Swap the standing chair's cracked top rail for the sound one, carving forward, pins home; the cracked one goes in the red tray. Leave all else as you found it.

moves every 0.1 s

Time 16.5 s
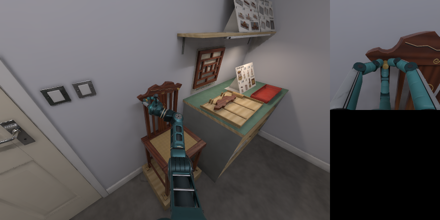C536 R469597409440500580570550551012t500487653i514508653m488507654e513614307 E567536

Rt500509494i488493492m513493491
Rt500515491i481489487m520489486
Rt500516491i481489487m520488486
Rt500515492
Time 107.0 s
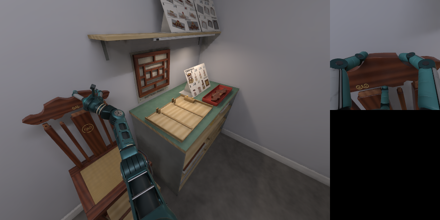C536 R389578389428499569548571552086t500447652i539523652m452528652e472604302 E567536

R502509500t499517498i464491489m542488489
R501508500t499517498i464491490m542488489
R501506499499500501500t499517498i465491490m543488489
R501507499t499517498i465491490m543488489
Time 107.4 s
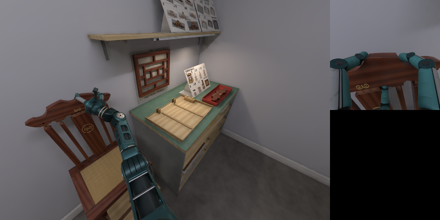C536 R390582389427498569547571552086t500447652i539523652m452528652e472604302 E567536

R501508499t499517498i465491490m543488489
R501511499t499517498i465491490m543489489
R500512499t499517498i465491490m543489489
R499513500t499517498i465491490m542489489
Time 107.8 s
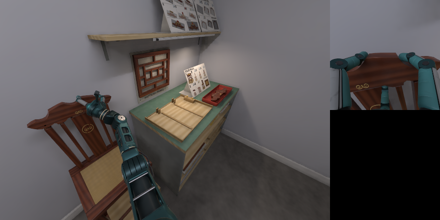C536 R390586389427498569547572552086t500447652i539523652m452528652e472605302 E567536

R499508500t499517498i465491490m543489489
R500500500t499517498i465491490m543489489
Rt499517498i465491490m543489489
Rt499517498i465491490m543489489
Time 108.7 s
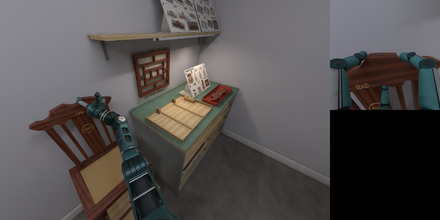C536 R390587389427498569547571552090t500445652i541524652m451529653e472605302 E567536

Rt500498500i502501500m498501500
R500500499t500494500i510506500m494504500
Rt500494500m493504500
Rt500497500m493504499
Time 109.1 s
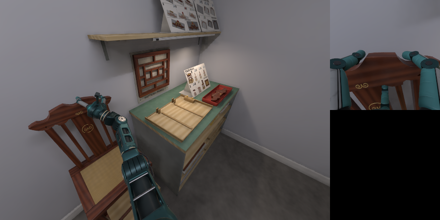C536 R390587389427498569547571552100t500440652i547527652m448530653e472606301 E567536

Rt500501500
R503500496
R510500490
R517500485t500507500i495497500m505497500
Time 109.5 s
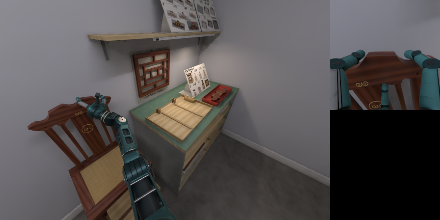C536 R391588387427498568547571552108t500439652i552530652m443533652e474609300 E567536

R520499482t500513500i490494500m511494500
R523500483497501499500t500511500i489494500m511493500
R529503486493502496500i489494500m511494500
R535507491489503494500i490494500m511494500
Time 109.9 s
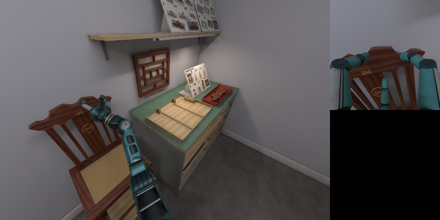C536 R401588381428504569550572548082t500451652i541523652m454526652e480622294 E567536

R539510496487504492500t500506500i490494500m511494500
R539511499485505491500t500511500i490494500m510494500
R540512503485506491500t500512500i490494500m510494500
R539513504484505491500t500512500i490494500m510494500
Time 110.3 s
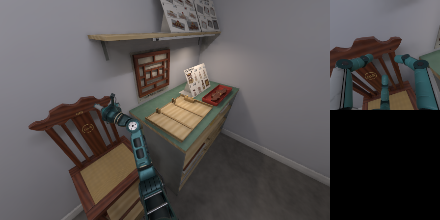C536 R417593380435526571561573530057t500461652i529516652m467519652e487627293 E567536

R538514505484505491500t500512500i494497500m510494500
R538513505484505491500t500512500i496498500m510494500
R538513505485505491500t500502499i496498499m503498499
R537512505485505491500t500510496i484491494m513493495
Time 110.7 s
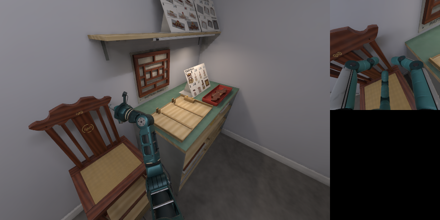C536 R432599382443546568571570512035t500474652i522513652m477513652e493626296 E567536

R536512505485505491500t500502500i498499500m502499500
R531510504487504492500t500507498i494497497m508496497
R524508502490503494500t500497502i506504503m497502503
R516505501494502496500t500498501
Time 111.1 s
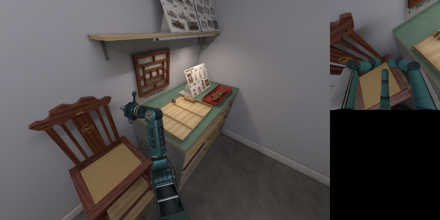C536 R447605383454566560579561493021t500479651i515509650m484509650e497622300 E567536

R507502500
hold
Rt500500501
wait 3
R499501500
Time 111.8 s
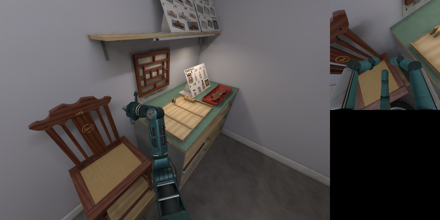C536 R449605384456568559580559491029t500477653i520511652m480511653e498621301 E567536

R499501501
hold
hold
hold
B501500501
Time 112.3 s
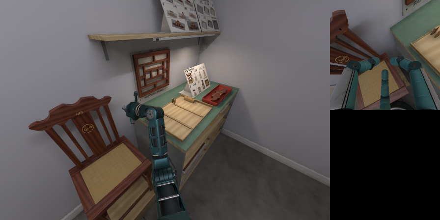C536 R448605384456568559580559491029t500477653i520511652m480511653e498621301 E567536

B505500502
B511500505
B518500508
B524500511
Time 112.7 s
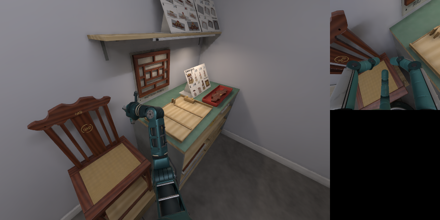C536 R449605384456568559580559491029t500477653i520511652m480511653e498621301 E567536

B530500513
B535501516
B540501519
B545501519
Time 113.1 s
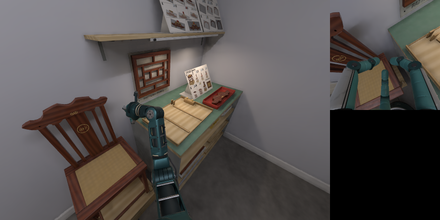C536 R449605384456568559580559491029t500477653i520511652m480511653e498621301 E567536

R501500500 B551501520
R501500500 B556501523
B560501525
R500500500 B563502526
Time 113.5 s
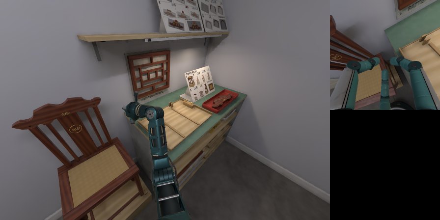C536 R448605384456568559580559491029t500477653i520511652m480511653e498622301 E567536

B566502528
B569502528
B572502528
B574502531
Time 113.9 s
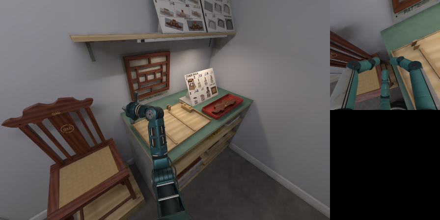C536 R448605384456568559580559491029t500477653i520511652m480511653e498622301 E567536

B576502531
B577502532
B578502532
B578503533
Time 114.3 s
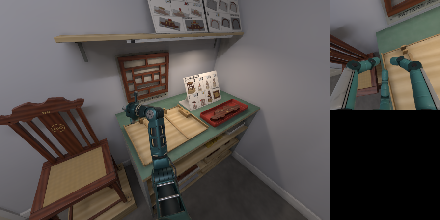C536 R448605384456568559580559491029t500477653i520511652m480511653e497622301 E567536

B578503532
B576502531
B575502529
B573502530
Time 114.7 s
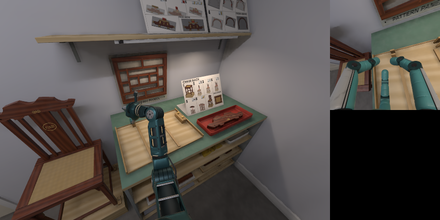C536 R448605384456568559580560491029t500477653i520511652m480511653e497621301 E567536

B571502530
B568502528
B565502527
B562502525
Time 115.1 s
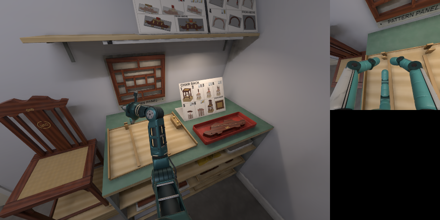C536 R448605384456568559580560491029t500477653i520511652m480511653e497621301 E567536

B557502523
B553501521
B548501518
R500500500 B544501517
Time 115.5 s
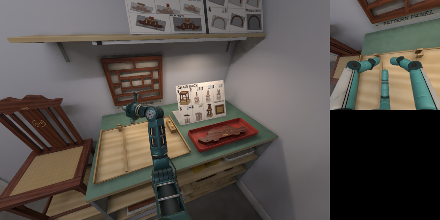C536 R448605384456568559580560491029t500477653i520511652m480511653e497621300 E567536

B538501516
B532501513
B526501510
B521501507
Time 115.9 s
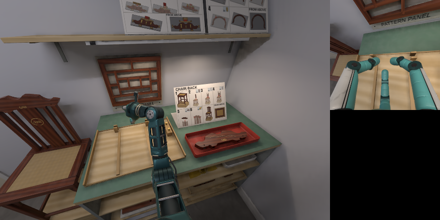C536 R448605384456568559580560491029t500477653i520511652m480511653e497621300 E567536

B515501505
B508500503
hold
hold
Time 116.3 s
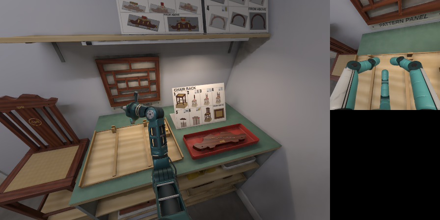C536 R448605384456568559580560491029t500477653i520511652m480511653e497621300 E567536

hold
hold
hold
R511503500496501498500 B500500500
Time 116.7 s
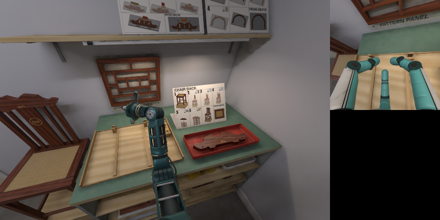C536 R448605384456568559580560491029t500477653i520511652m480511653e497621301 E567536

R522507500492503495500
R533509501489504493500
R540511502486505492500
R545512502485505491500
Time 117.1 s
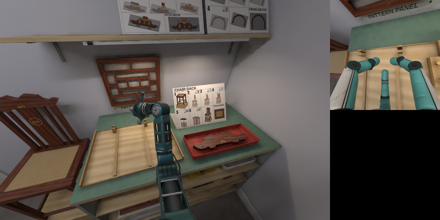C536 R461610384465579550584550479029t500477653i520511652m480511653e502618304 E567536

R546512502484505490500
R545512501484505490500
R545511501484505491500
R545512502485506491500
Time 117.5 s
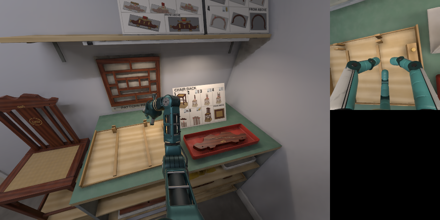C536 R480615384480592532587532463029t500477653i520511652m480511653e509611309 E567536

R544513502485506490500
R542515502485505490500
R537517502486505491500
R528517501489504493500
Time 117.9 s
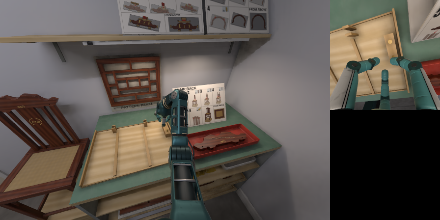C536 R498622384494599513587511452029t500477653i520511652m480511653e514602313 E567536

R517516500492503495500
R508509500496501497500
R502504500
hold
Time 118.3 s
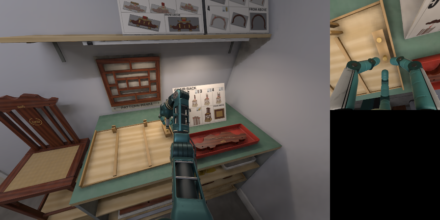C536 R503626384499600505586503449029t500477653i520511652m480511653e515600314 E567536

hold
hold
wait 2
R500509500499501500500
R500518499
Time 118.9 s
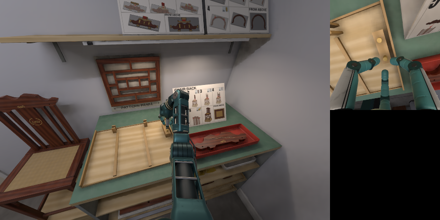C536 R503627384499600505586503449029t500477653i520511652m480511653e515600314 E567536

R500522499
R500518500499500500500
R500516500
R500513499500500500500
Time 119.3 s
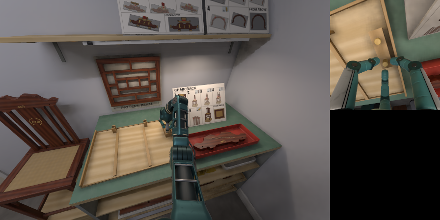C536 R503635384499600503586503449029t500477653i520511652m480511653e515604312 E567536

R500508499
hold
hold
R500500500t500504500i498499500m503498500
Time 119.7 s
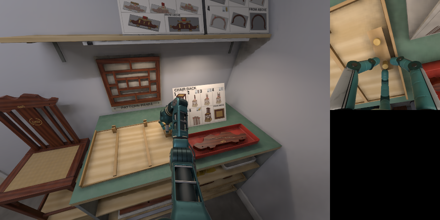C536 R503637384499600504586503449029t500477653i520511653m480511653e515605312 E567536

Rt500506500i496497500m505497500
Rt500506500
Rt500506500i495497500m505497500
Rt500506500i495497500m505497500
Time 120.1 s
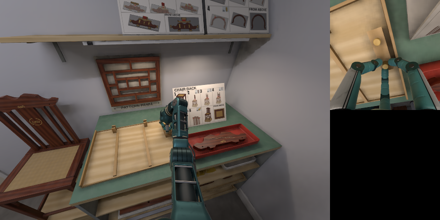C536 R503637384499600504586503449016t500485653i515509653m486508653e515605312 E567536

Rt500506500i495497500m505497500
Rt500506500i495497500m505497500
Rt500504498i495497497m506497497
Rt500510494i487492492m514492491
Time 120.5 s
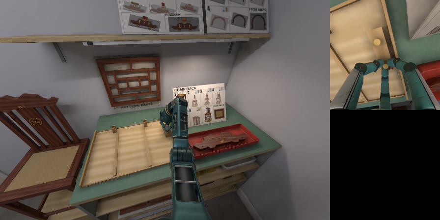C536 R503637384499600504586503449011t500488653i513507653m488507654e515605312 E567536

Rt500516490i480489486m520488485
Rt500516490i480488486m521488485
Rt500515491m520489486
Rm520489487
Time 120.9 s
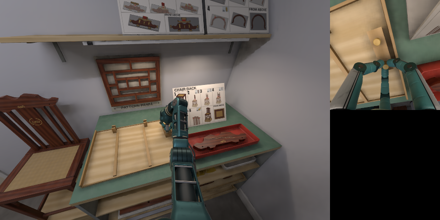C536 R503637384499600504586503449009t500489652i512507652m489506652e515605312 E567536

hold
hold
R500488500
R500476500
R496469499503499501500
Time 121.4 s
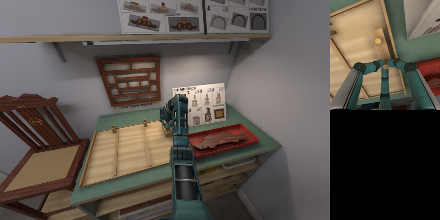C536 R503631384499600504586503449009t500489652i512507652m489506652e515603312 E567536

R490470497505498502500
R476474494510496504500
R462479491514494506500
R451486488517492507500
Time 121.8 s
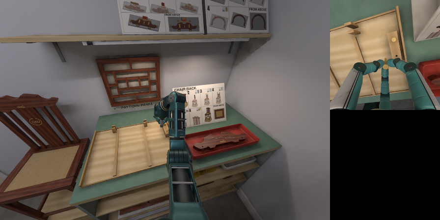C536 R491621382492598520588517456009t500489652i512507652m489506652e512607311 E567536

R448489488517492507500
R447491488517492507500
R447492488517493507500
R447494488517493507500
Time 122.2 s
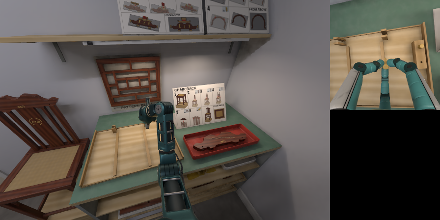C536 R469617377480588542590534472009t500489652i512507652m489506652e503618304 E567536

R446494488517492507500
R447494488517492507500
R451493489516493507500
R461494491514494506500
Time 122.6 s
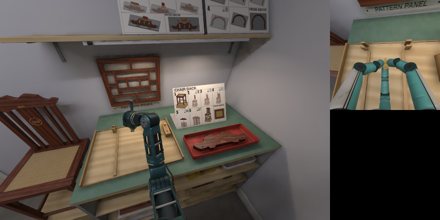C536 R447614373467574559588547491009t500489652i512507652m489506652e495627295 E567536

R471495493510496504500
R485497496505498502500
R495498499502499501500
hold
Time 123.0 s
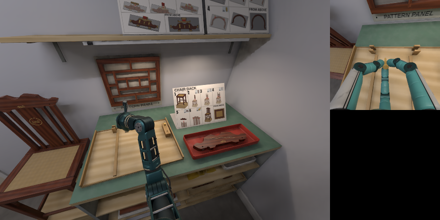C536 R441612372463569563587549497009t500489652i512507652m489506652e492629292 E567536

hold
hold
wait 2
B498500499
R500500500i480489487m521490487 B493500496
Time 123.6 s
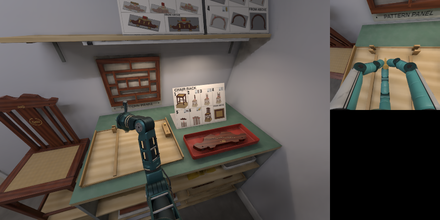C536 R441613372463569563587550497009t500489652i512507652m489506652e492629292 E567536

Rt500514493i480489487m521490487 B486500492
Ri480489487m521490487 B477500488
Ri480489487m521490487 B469500485
Rt500514492i480489487m521490487 B462501481
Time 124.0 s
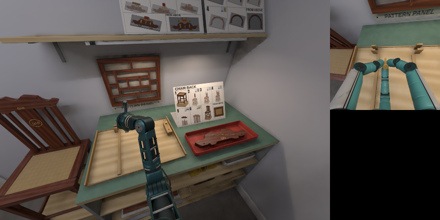C536 R441613372463569562587550497009t500489652i512507652m489506652e493629293 E567536

Ri480489487m521490487 B455501476
R500500500i480489487m521490487 B449501474
Rm521490486 B443501472
Rm521490486 B438502468
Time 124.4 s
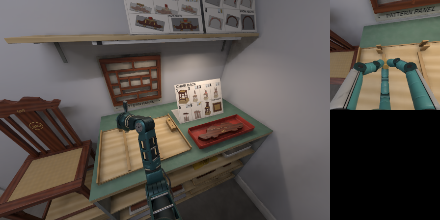C536 R441613372463569563587550497009t500489652i512507652m489506652e492629292 E567536

R500500500m521490486 B433502465
Ri480489487m521490487 B430502464
Ri480489487m521490487 B428503463
Ri480489487m521490487 B426503461
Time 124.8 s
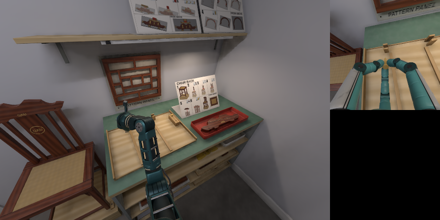C536 R442613372463569563587550497009t500489652i512507652m489506652e492630292 E567536

Ri479489487m521490487 B425503462
Ri479489487m521490487 B425503463
Ri480489487m521490487 B426503462
Ri480489487m521490487 B428503464
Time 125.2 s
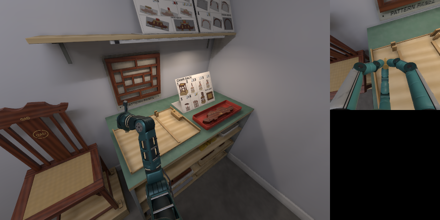C536 R442613372463569563587550497009t500489652i512507652m489506652e495630294 E567536

Ri479489487m521490487 B430502465
Ri479489486m521490486 B434502467
Ri479489487m521490487 B438502468
Ri479489487m521490487 B443502470
